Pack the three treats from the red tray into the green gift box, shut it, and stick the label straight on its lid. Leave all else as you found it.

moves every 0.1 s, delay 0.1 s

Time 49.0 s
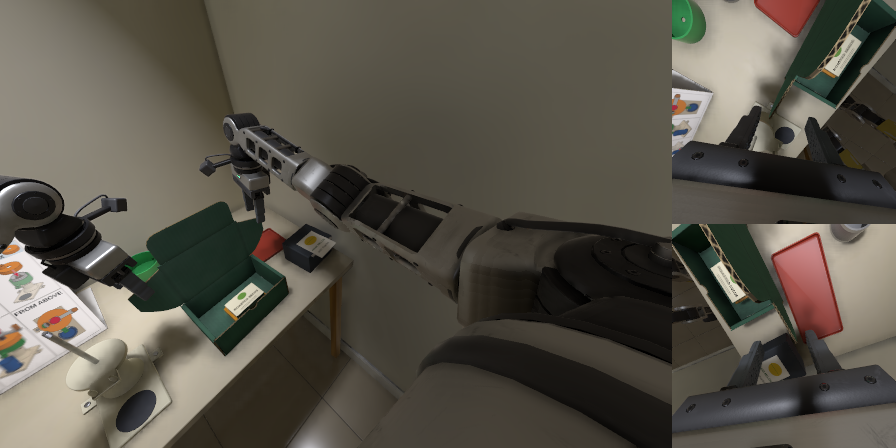C540 R444594369492599493436500577057e501550325 L403594312503599511594501466060e392547235 E462540

R499518499 L501518502
R499516499 L501517502e502505501
R499512499 L501512501e501502501
R500507499 L500506500
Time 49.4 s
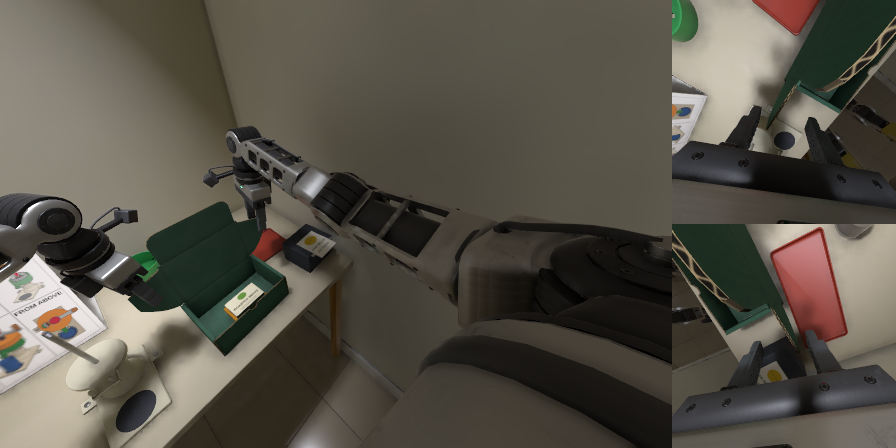C540 R444601369492599493436500577057e501552323 L403601313503599510594500466060e392549235 E462540

R500502500 L500502500
hold
R500499500500500500460 L500500500500500500460
R500500500500500500460 L500500500500500500460
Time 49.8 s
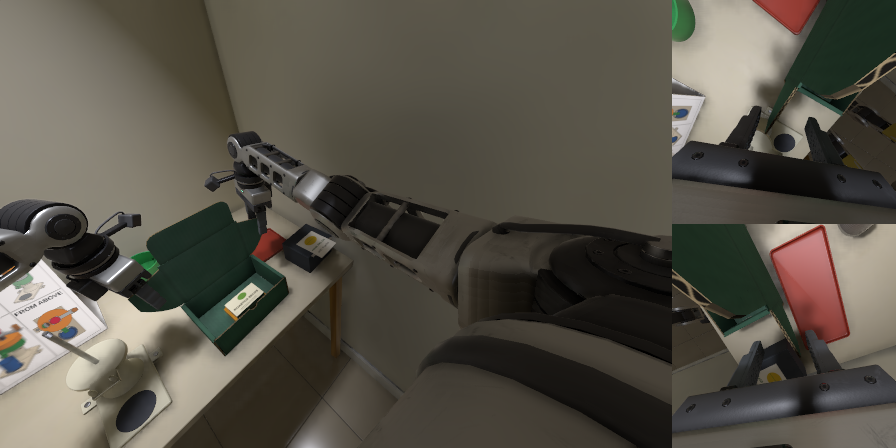C540 R444602369492599493436500577057e501553323 L403602313503599511594500466059e392549235 E462540

R500500500500500500460 L500500500500500500460
R500500500500500500479 L500500500500500500480
L500500500
hold
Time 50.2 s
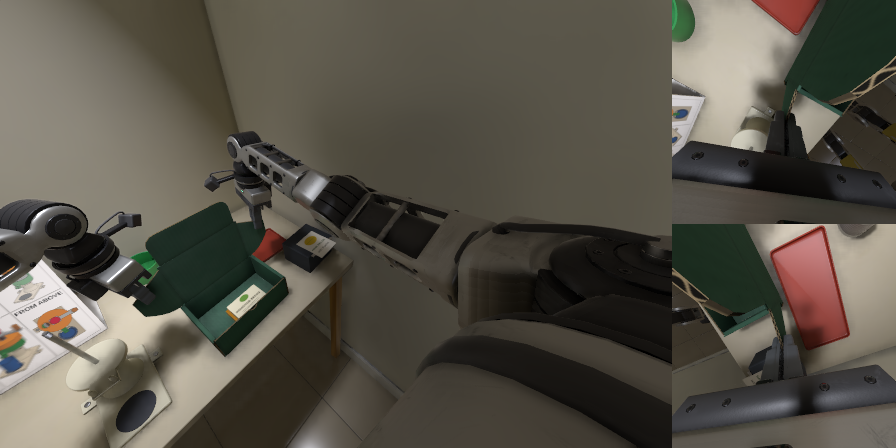C540 R444602369492599493436500577002e501553323 L403602313503599511594500466002e393549235 E462540

hold
hold
R501500499500505500507 L502500500500495500507
R502500497500511500500 L504500499500490500500
R503500495500514500500 L506499499500487500500
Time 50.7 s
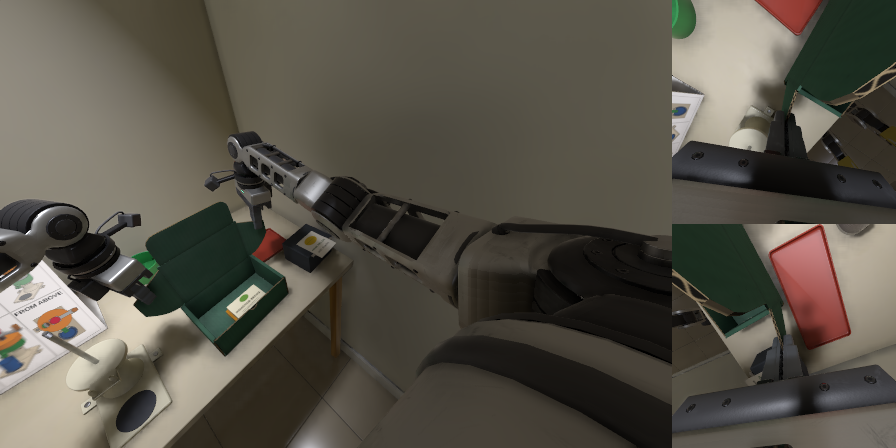C540 R444602368491599494442500581002e502555323 L404602312503599511596501473002e393550235 E462540

R504500494500516500500 L506499499500484499500
R503500493500518500500 L507500499500483499500
R503500493500518500500 L508500499500483500500
R502500493500517500500 L508500500500483500500
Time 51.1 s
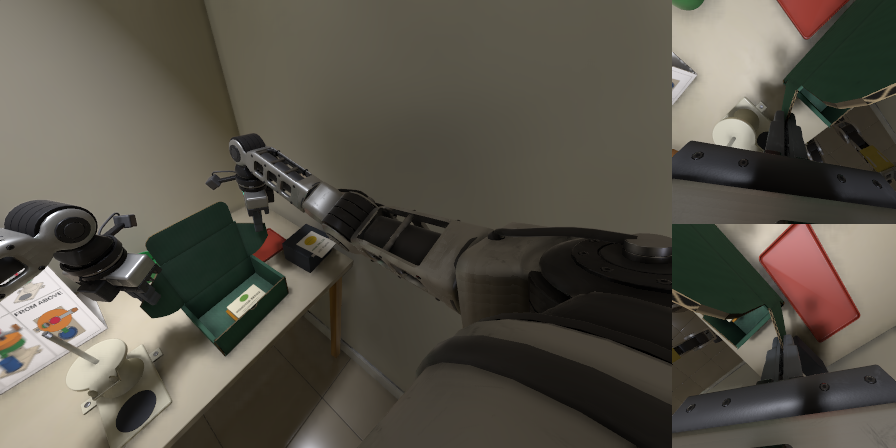C540 R446602365489599496465500594002e506562323 L407602312500599511600500497002e393551235 E462540

R502500493500517500500 L507500501500483500500
R501500493500518500500 L507500501500483499500
R501500492500518500500 L507500501500483500500
R501500492500517501500 L508500501501483500500e502499504
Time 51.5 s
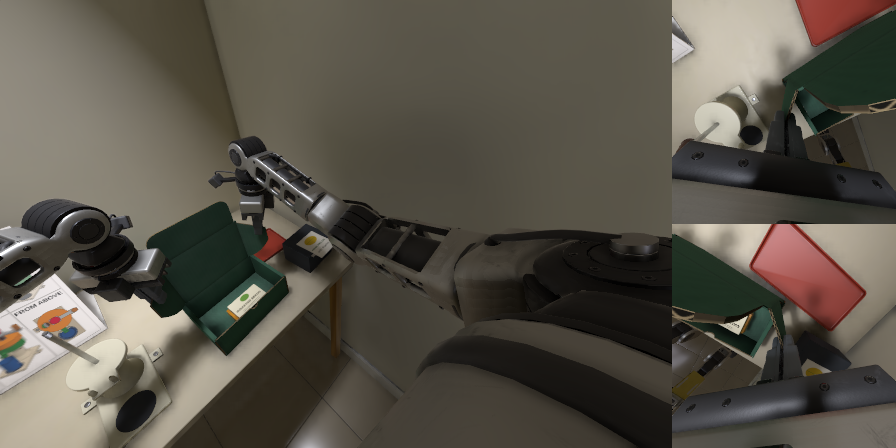C540 R446602362489599499491500600002e508567321 L410602312497599511597500524002e394552236 E462540

R501501492500517501500 L508501502501483501500
R501501492501517502500 L508501502501483501500
R501501491501517502500 L508501502502483501500
R500501491501517503500 L508501502503484502500
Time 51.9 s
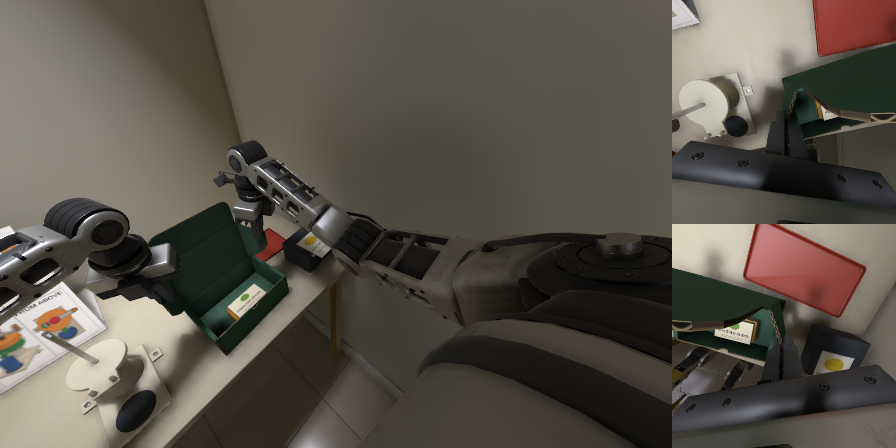C540 R447602358487599504517498598002e510573318 L414602313492599511588502548002e396552238 E462540

R500502491502516505500 L509502502504484503500
R501503491502516506500 L510503502505484504500
R501503491502516506500 L510503501505485504500
R502504491503515507500 L509504501506486504500
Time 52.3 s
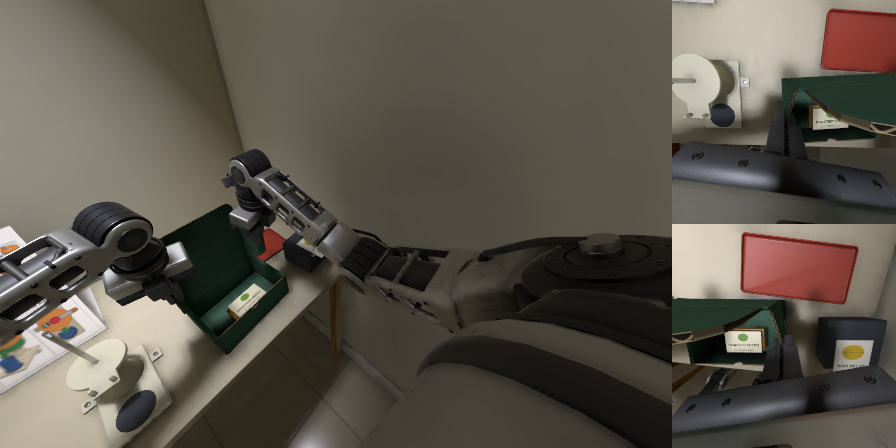C540 R447603355481597511542498591002e513580313 L418603314483597515573503568002e398555240 E462540

R502506491504514509500 L509506501508486505500
R503507491505512511500 L510507500509488507500
R504508492505510512500 L510508498509490509500
R505510493507506513500 L509510497510493510500
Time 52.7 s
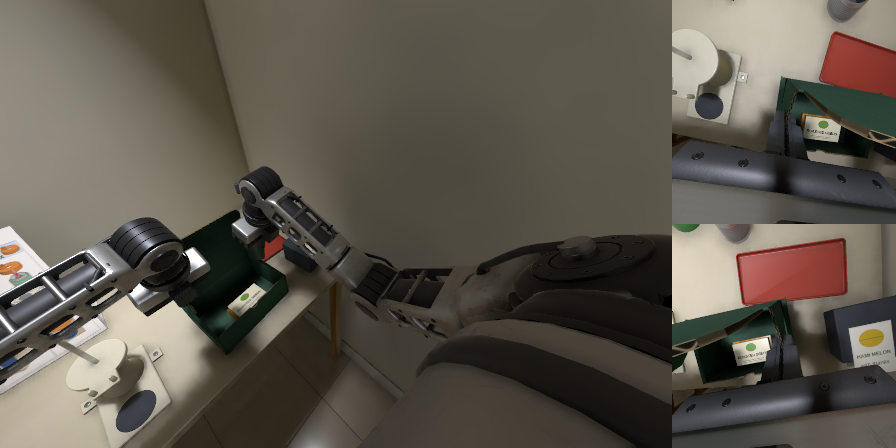C540 R449606351468592523559500581002e520590305 L422606313468592522559501581002e400558240 E462540

R507511493509504513500 L509512496511496512500e503508499
R507512494509502514500 L508513495511499513500e504508500
R507513495510500514500 L507514495510500513500e506510500
R506514496510500513500 L506514496510500513500e508511501
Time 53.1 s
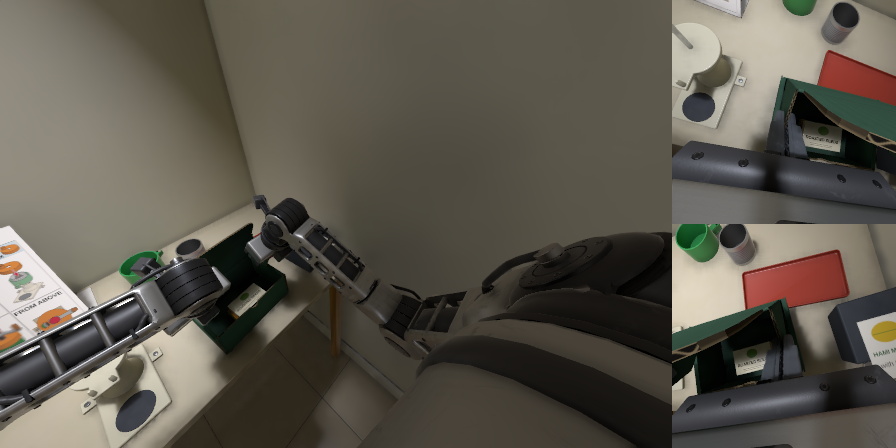C540 R452611348450579536561502579002e534599294 L425611311450579536556499583002e402562241 E462540

R505513496510500513500 L506514496509501513500
R504511497509499511500 L505513496508501511500
R503508498507499508500 L503510497506501508500
R501505499504499504500 L502506499503501504500
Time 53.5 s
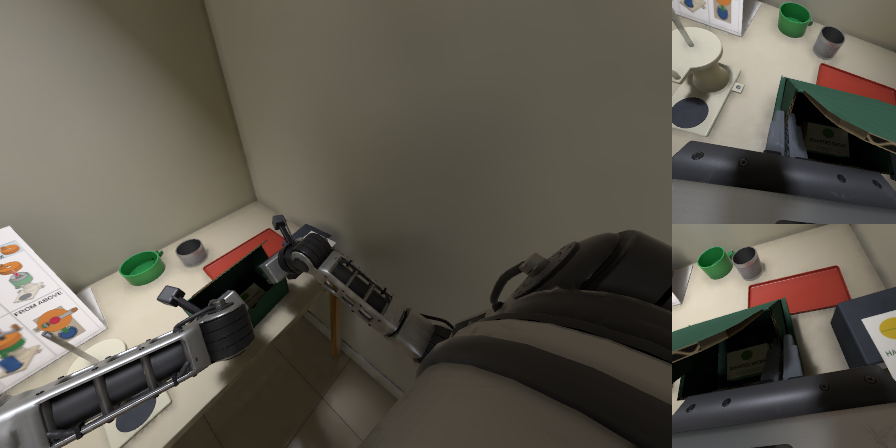C540 R454616347438564545560502580002e546603284 L427616310437563545557499582002e406567241 E462540

R500502500
hold
hold
L500501500500501500512
hold
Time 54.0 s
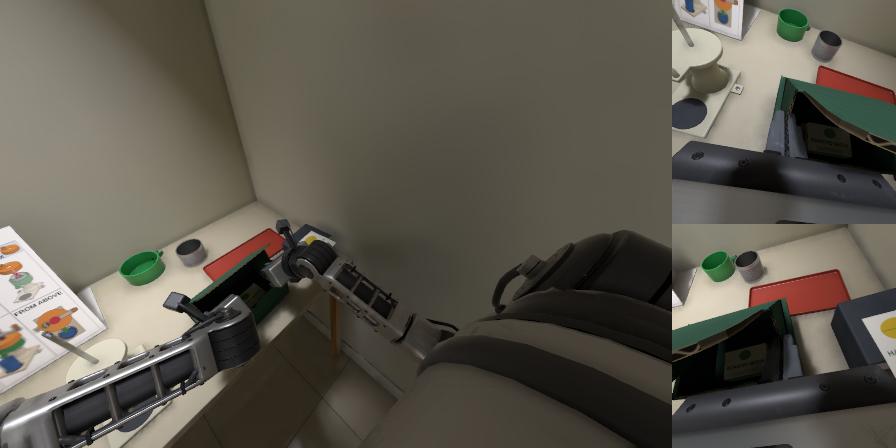C540 R454617347437562546559501580002e547603284 L427616310436562546557499582002e406567241 E462540

hold
hold
L501498498
L506493495
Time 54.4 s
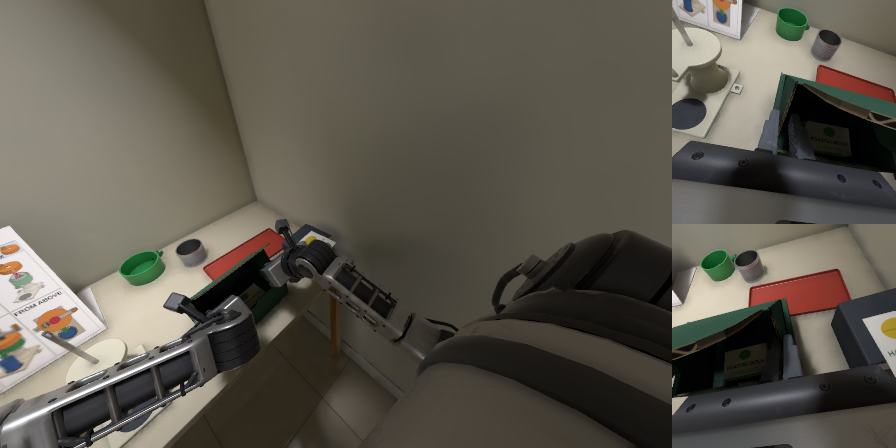C540 R454617347437563546559501580002e546603284 L428616309437562546558499581014e406567241 E462540

L509487487
L509482476499500499500e492495496
L501479469497502498500
L491479468495505496500
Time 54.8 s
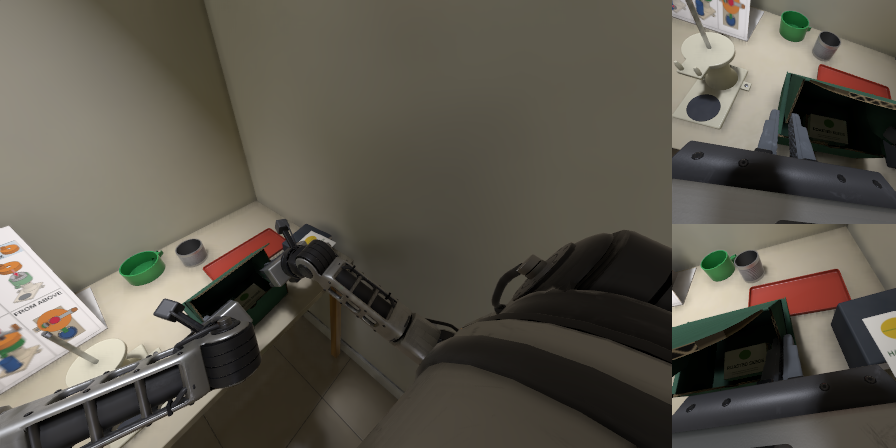C540 R454616347437563546559501580002e546603284 L430609300439564546559499581014e402565239 E462540

L485482475493507494497
L485485488491509493500
L487487501490510492500
L488488508489510492500
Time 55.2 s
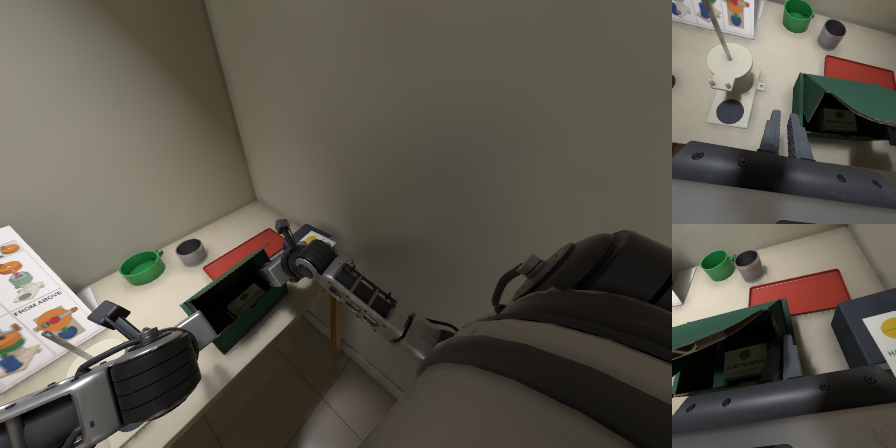C540 R454616347437563546559501580002e546603284 L425602294452576544569502572011e392558228 E462540

L488489515489510491497e489479494
L486491521490510491500e492480498
L487496528490510491497
L491503534490511491500
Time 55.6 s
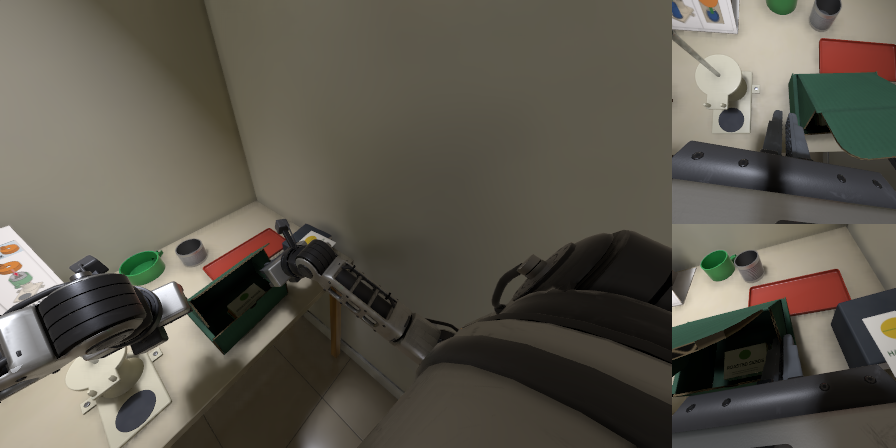C540 R454616347437563546559501580002e546603284 L419598303470588537580502560000e389550228 E462540

L496508537490511492500
L499513536490511492500
L502516535490511492500
L504518535489510492500
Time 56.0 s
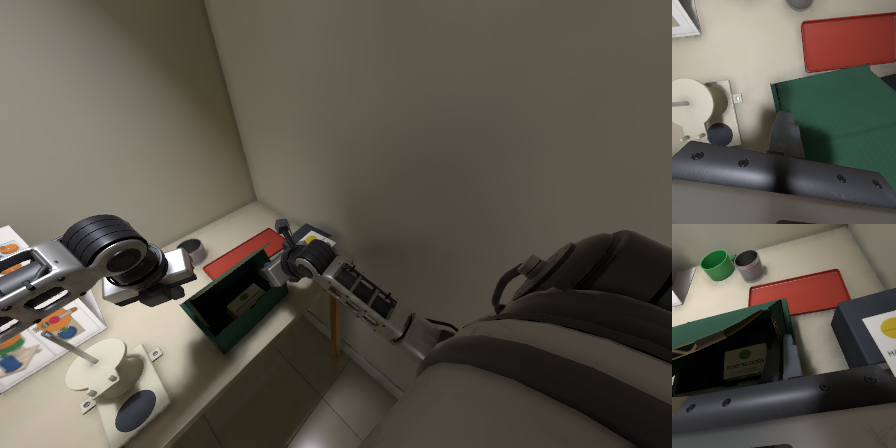C540 R454616347437563546559501580002e546603284 L418603319487596526589500546000e395550239 E462540

L506518533490510492500
L507519529491509493500
L507518520493507495500
L507514510496504497500
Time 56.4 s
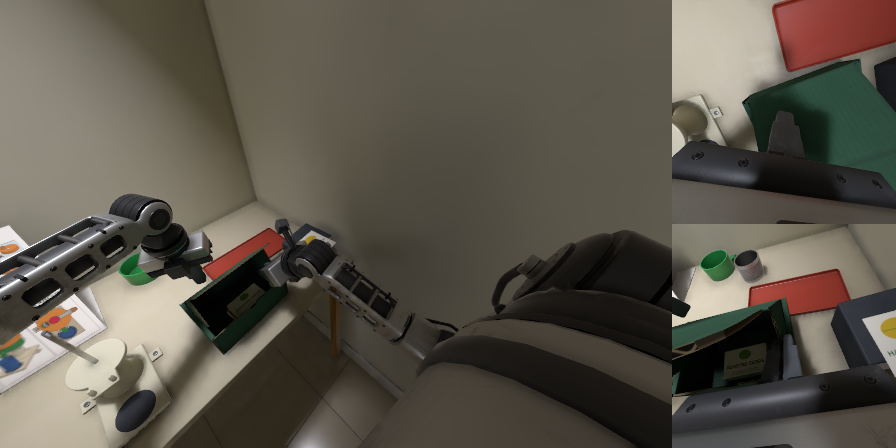C540 R454616347437563546560501580002e546603284 L421611331501599513594495534000e410551253 E462540

L505509504
L502504501
R499499500500500501512
hold
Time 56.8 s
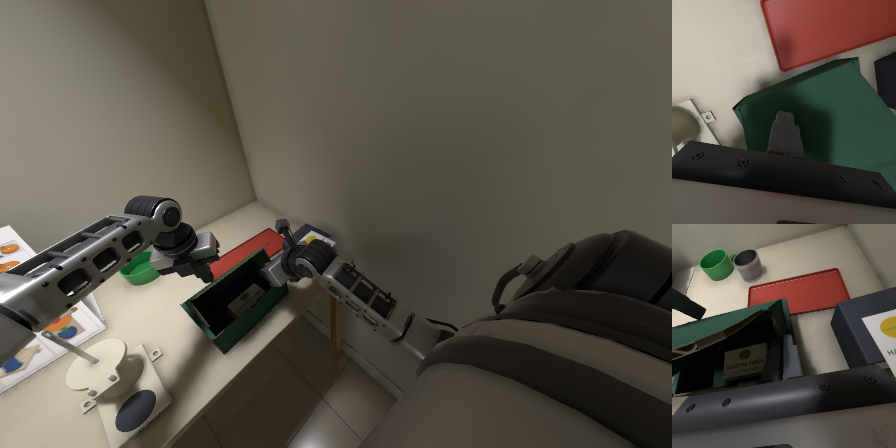C540 R454616347437563546560501580011e546603284 L422613333502599512594494533000e412551255 E462540

hold
hold
R503498498
R508493495
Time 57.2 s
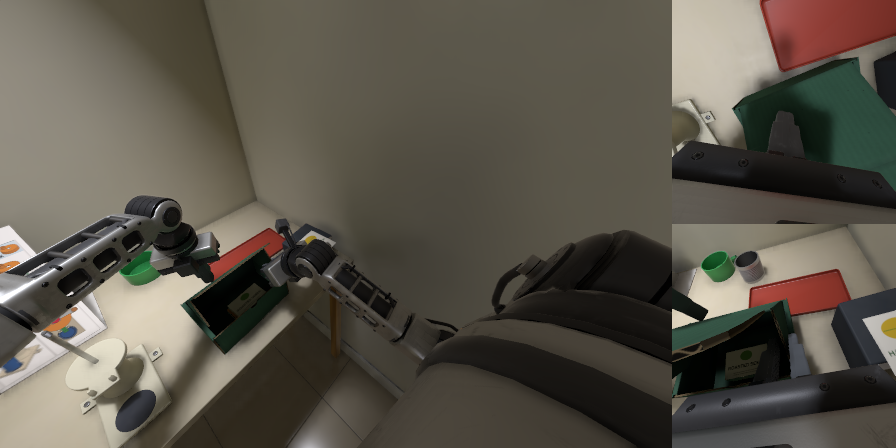C540 R454616346437563546560502580014e547603284 L422613333502599512594494533000e412551255 E462540

R514486489501499499500
R519479483501497498500
R518479482502493495500
R512484484503489493500
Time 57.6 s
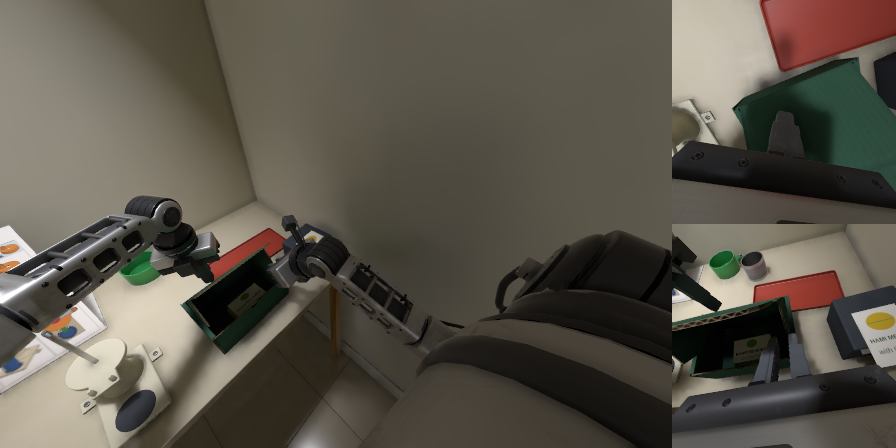C540 R461608340437564544555498583014e553602284 L422613333502599512594494533000e412551255 E462540

R506489485504486491503
R503492487504485491500
R501492487504484492500
R500492487505484492500
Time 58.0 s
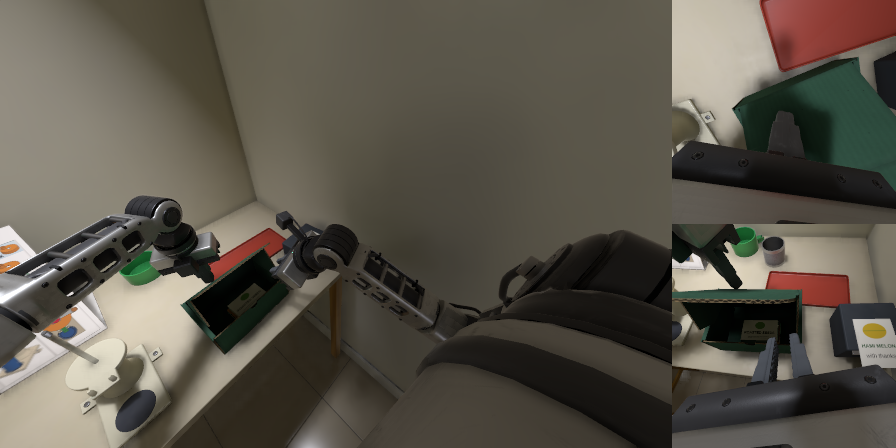C540 R463604333437570534534486593017e558598292 L422613333502599512594494533000e412551255 E462540

R498490486505484492504
R497488484505484492500
R494484479506485493505
R489478474506487495500
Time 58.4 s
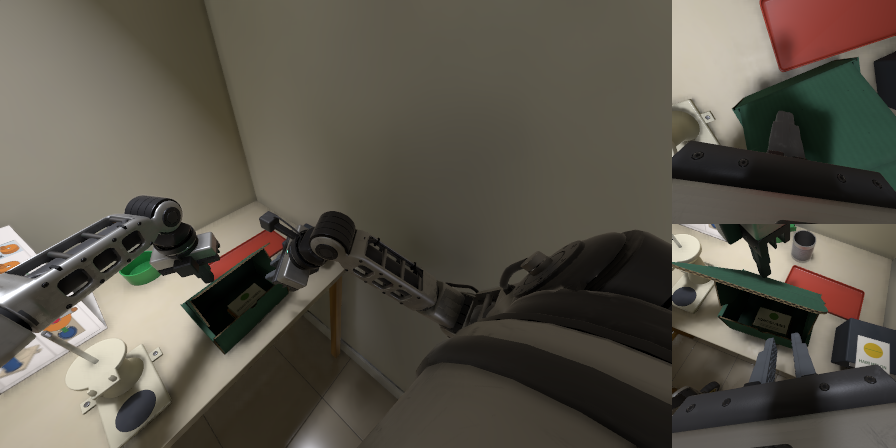C540 R462598326438575525509475596026e556595300 L422613333502599512594494533000e412551255 E462540

R487477475508488495500
R487481481511488495500
R489487488512488496500
R490491492512489496500
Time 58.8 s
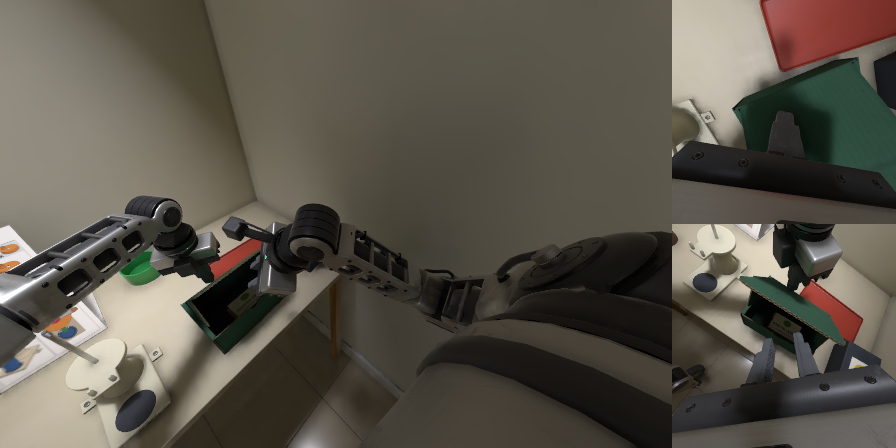C540 R457589317439575525489460591026e547592307 L422613333502599512594494533000e412551255 E462540

R492493494513489495500
R493494496513489495500
R494496498513489495500
R494497499514489494500
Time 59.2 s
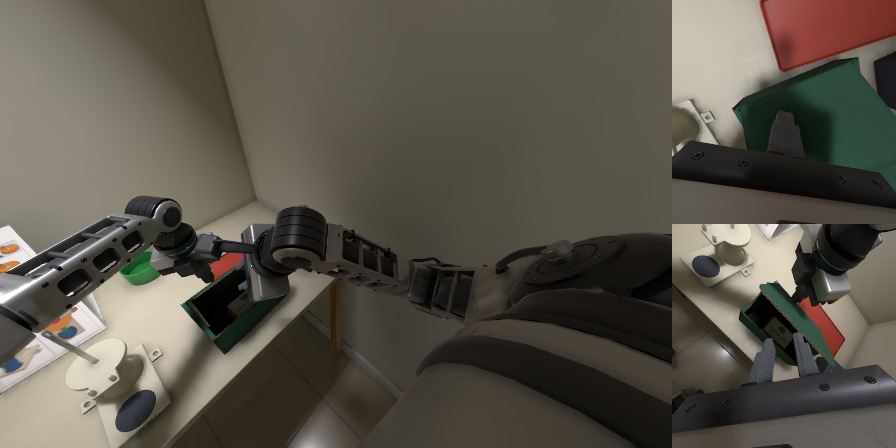C540 R453587315440574530471445578026e543589311 L422613333502599512594494533000e412551255 E462540

R494497499514490494500
R494497499513490494500
R494497499513490494500
R494498499513490494500
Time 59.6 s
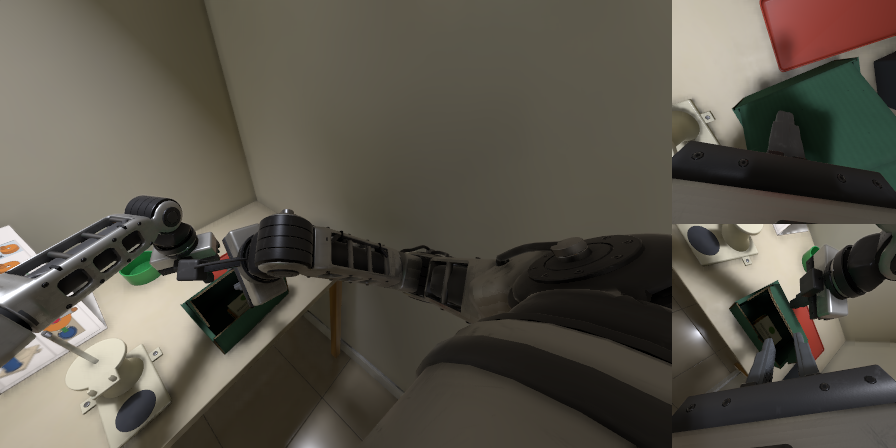C540 R451585314442573537454434559026e539585316 L422613333502599512594494533000e412551255 E462540

R494499500512491494500
R494500501511492495500
R495500501507495497500
hold
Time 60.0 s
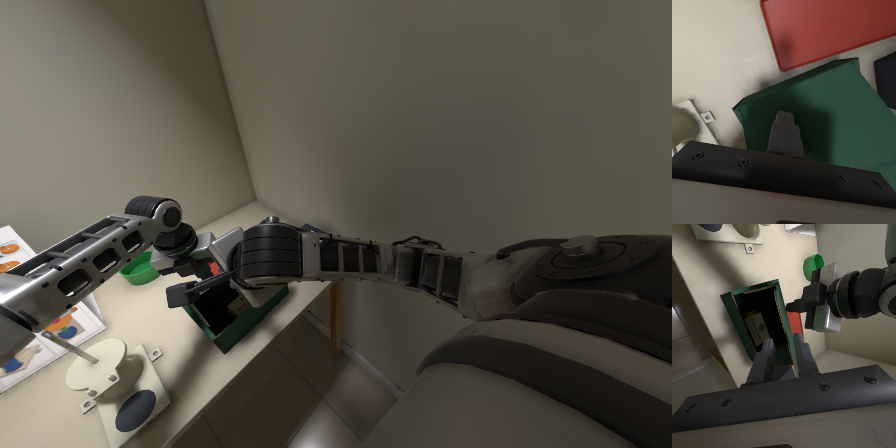C540 R448585315443571541443429542026e537582318 L422613333502599512594494533000e412551255 E462540

hold
R500500500500500500500
hold
R498501501
R496503503501500501500
R493507506502500502500
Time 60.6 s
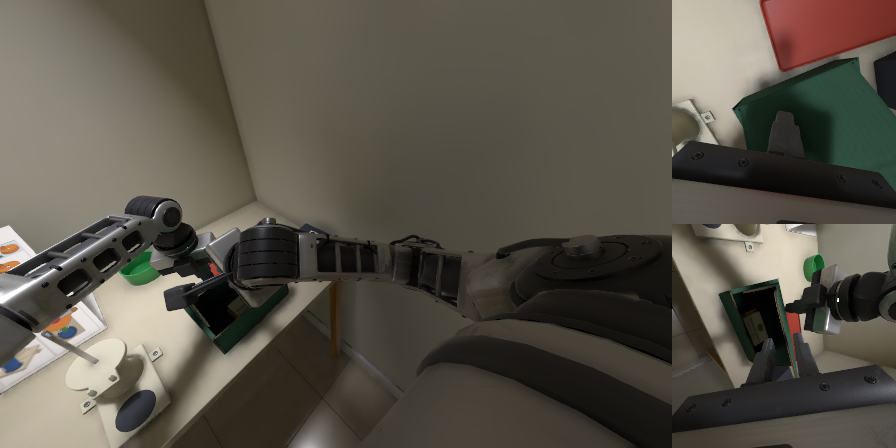C540 R447586315442570542443429541026e536582318 L422613333502599512594494533000e412551255 E462540

R490511508501501502500
R490511508
R492509506
R495506504
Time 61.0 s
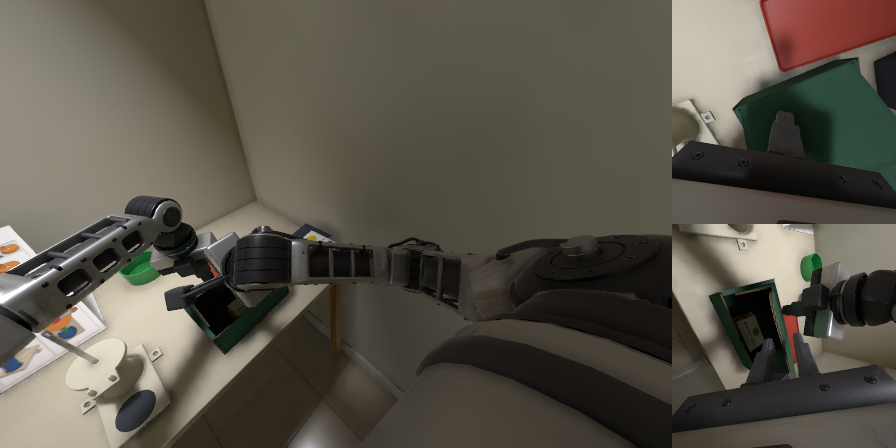C540 R443590318442569543445427541026e537583317 L422613333502599512594494533000e412551255 E462540

hold
hold
R500500500501500500474
hold
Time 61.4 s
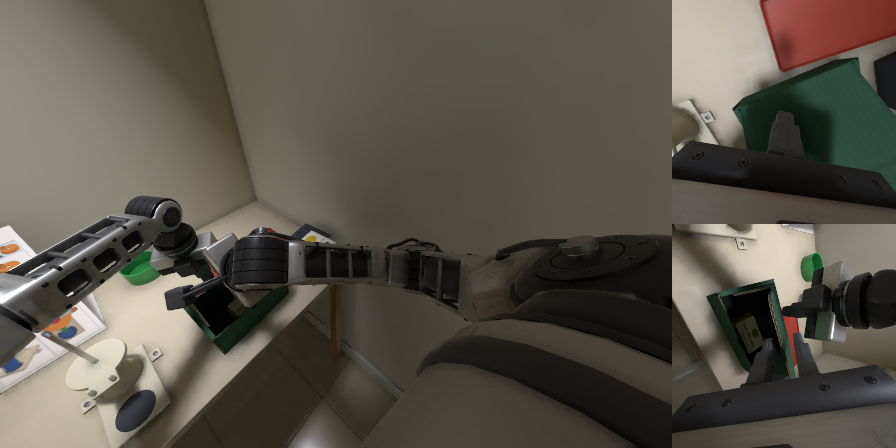C540 R443591319442568544445427541014e537583317 L422613333502599512594494533000e412551255 E462540

R500500500500500500500
hold
hold
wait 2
R501501500503500505506
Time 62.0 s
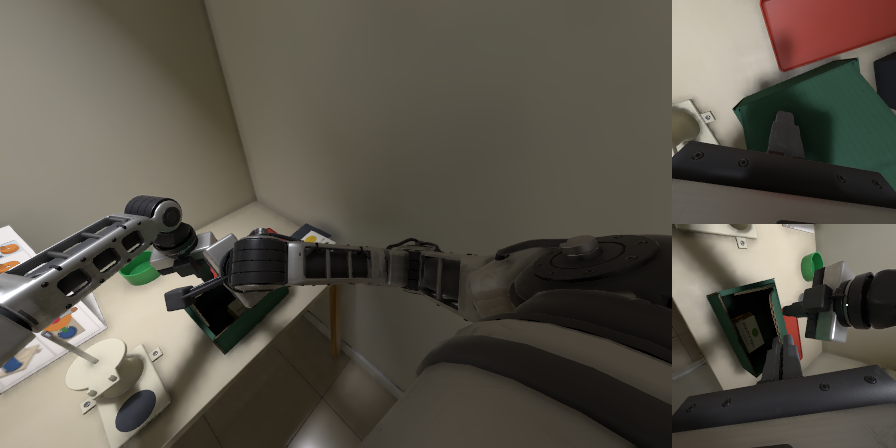C540 R443591319442569543445427541002e536583317 L422613333502599512594494533000e412551255 E462540

R502503499506500509500
R503506498508500512500
R503506498510500514500
R503507499511500514500
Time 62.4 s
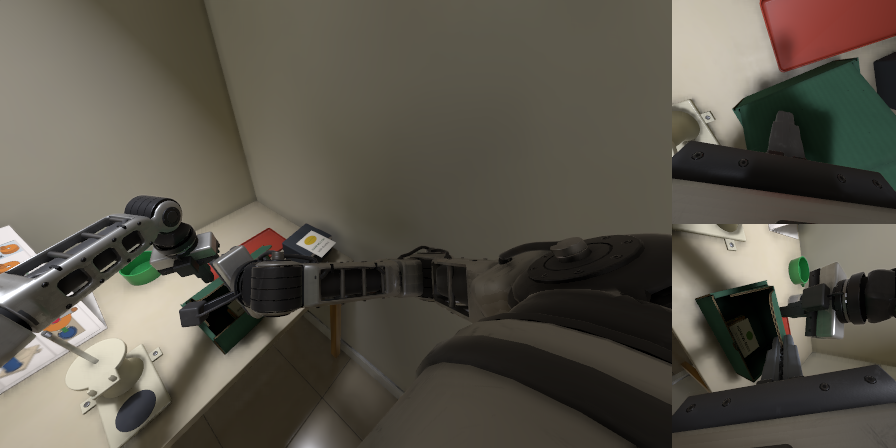C540 R444593318432553551458415531002e546587314 L422613333502599512594494533000e412551255 E462540

R502507499511500515500
R502507500511500515500
R501507500511500515500
R500507500511501515500
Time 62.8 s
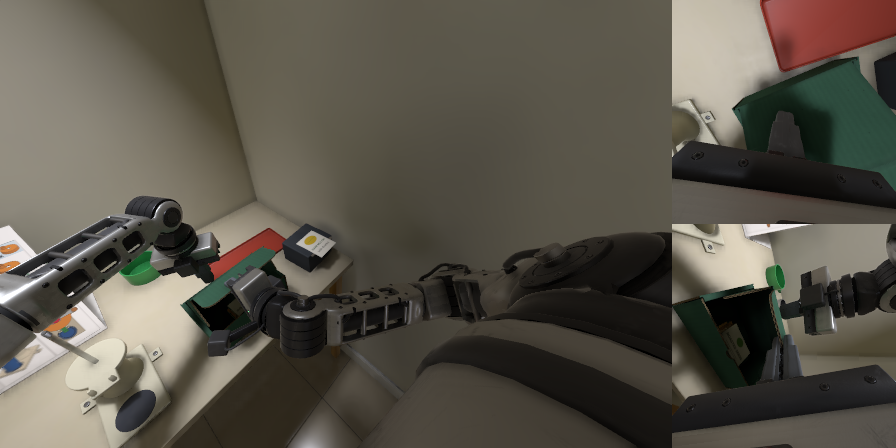C540 R445596317422527557478404516002e556590307 L422613333502599512594494533000e412551255 E462540

R500507501511501515500
R500507501511501515500
R500508502511501514500
R499508502511501514500
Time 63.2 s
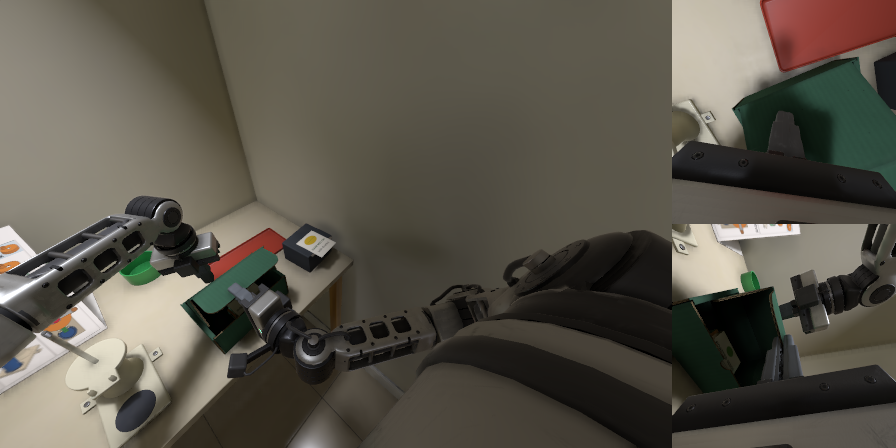C540 R446600316419500559500400500002e561594298 L422613333502599512594494533000e412551255 E462540

R499508503511501514500
R498508503510501514500
R497508504510501514500
R497507504511501514500
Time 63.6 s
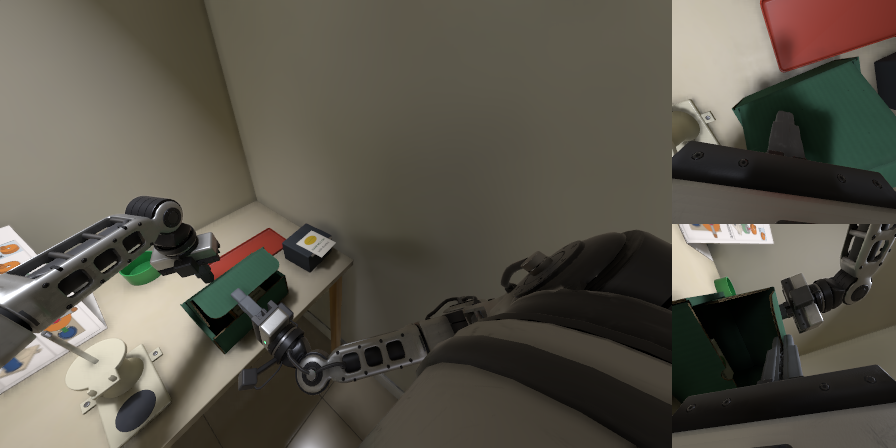C540 R445603317422473557522404484002e556597296 L422613333501599512594494533000e412551255 E462540

R497507504510501514500
R496505504509501512500
R497504504507501509511
R498502503504500505500
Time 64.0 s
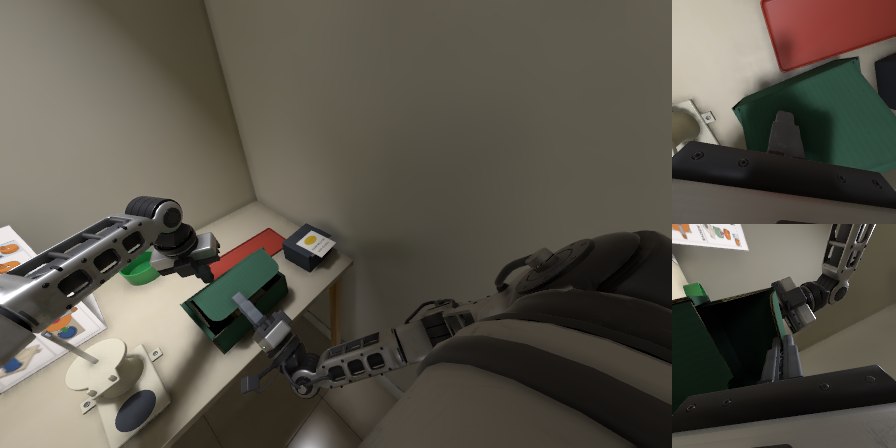C540 R445606317429452552539413471014e547599295 L422613333502599512594494533000e412551255 E462540

R499500503501500502500
hold
R499500502499501499500
R498502503497501496500
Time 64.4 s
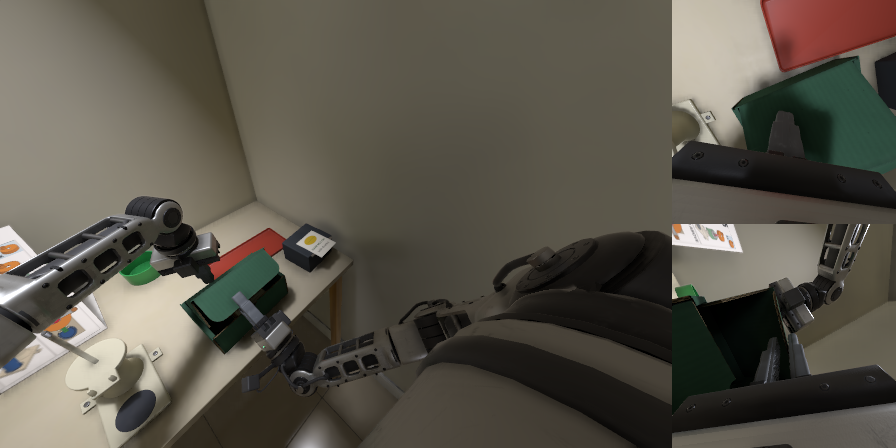C540 R444606317430450551540413471013e546599295 L422613333502599512594494533000e412551255 E462540

R498504503494501492506
R498505504491501488500
R498505504489501486504
R498507504489501485500
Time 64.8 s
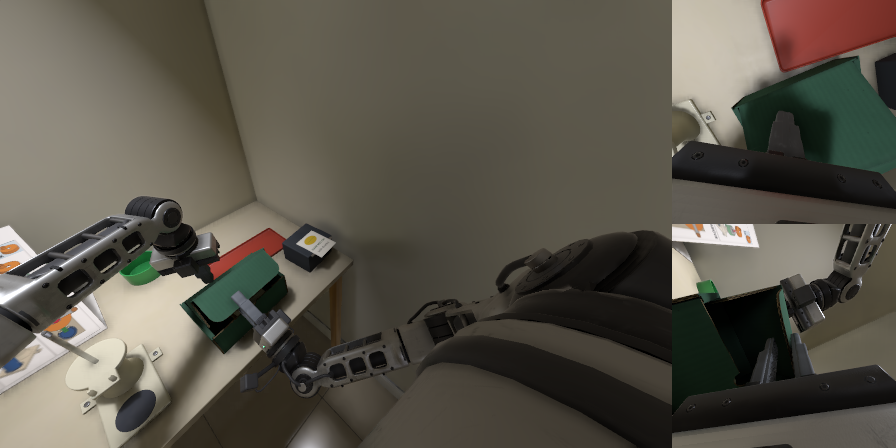C540 R444608318424469556525405481024e552598295 L422613333502599512594495533000e412552255 E462540

R498506503489500485503
R498506503489500485500
R497506504489501485503
R497506504489501485500e503498501
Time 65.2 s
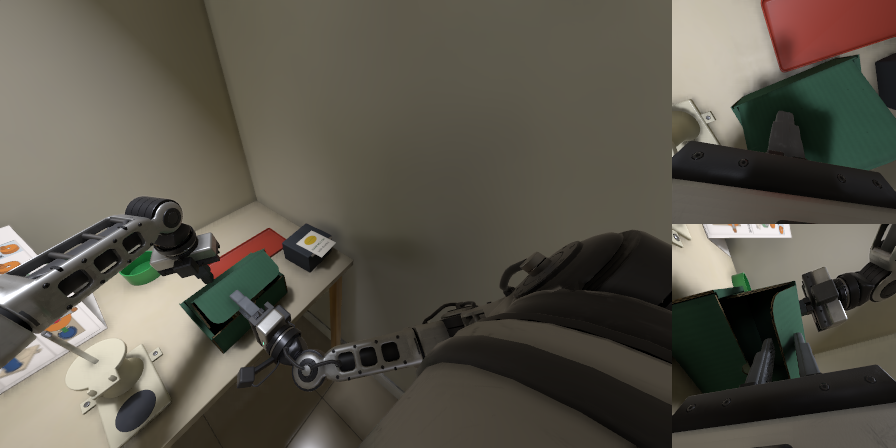C540 R443610319420496559503400497030e557598293 L422613333501599512594495533000e412552255 E462540

R497506504489500485500
R497506504489500485500
R497505504489501485504
R497504503489501485500
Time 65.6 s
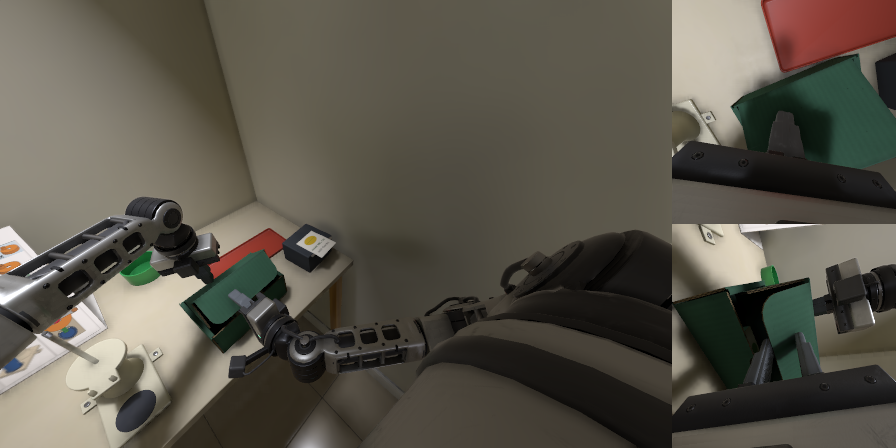C540 R442612319422522558482403513034e557596297 L422613333501599512594495533000e412552255 E462540

R497504503489500485500
R498503503488500484500
R498502503489501485500
R498502502491500487500
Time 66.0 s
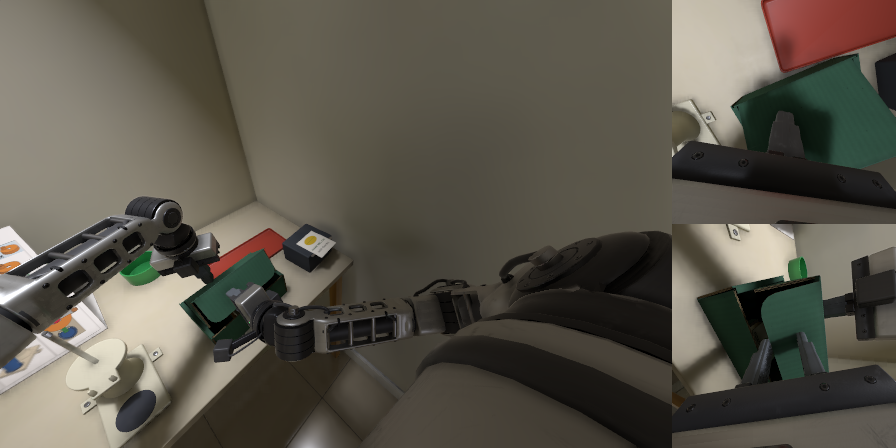C540 R442613320429548552461412529034e551593304 L422613333501599512594495533000e412552255 E462540

R498501502492500489500
hold
hold
R499502502
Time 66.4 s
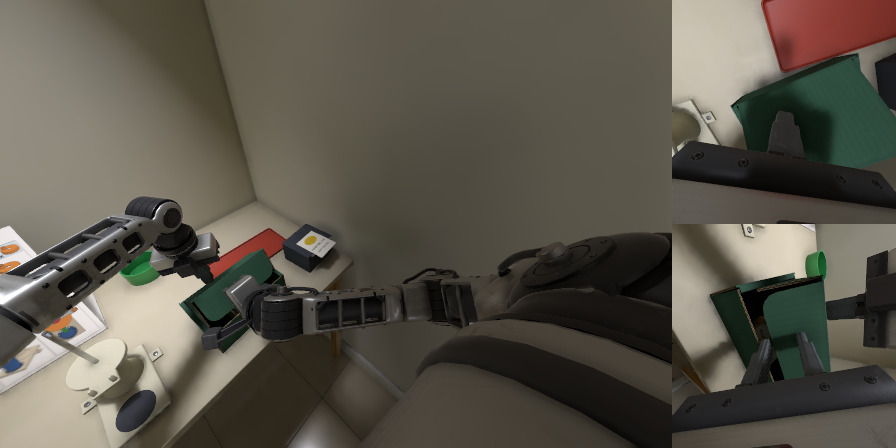C540 R441613320434558548454418534034e548592307 L421613333501599512594495533000e412551255 E462540

hold
R499503502499500498500
R498505502497500495500 L502501499499501499500
R498508503495500493500
R499510502495500492500 L503502499
R501510501495501492500 L503503499500501500500
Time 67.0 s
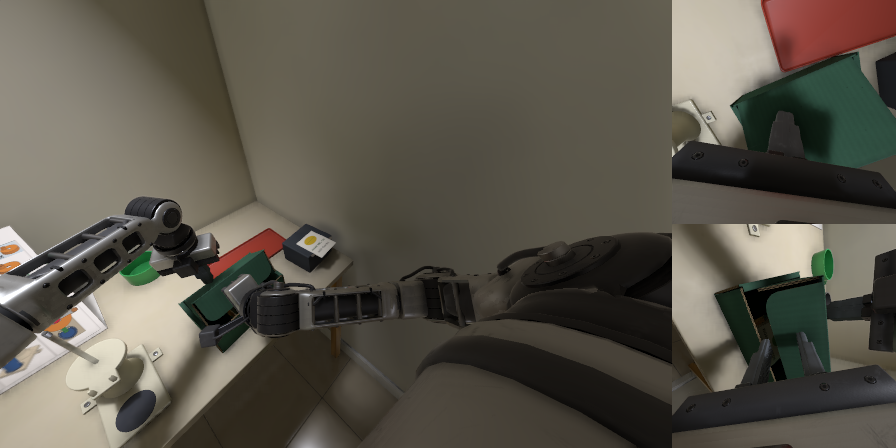C540 R441615320438564545448423538034e545591309 L422614333502599512594494533000e412552255 E462540

L503502499
R500503502 L502501499
R500502502499500499500
hold
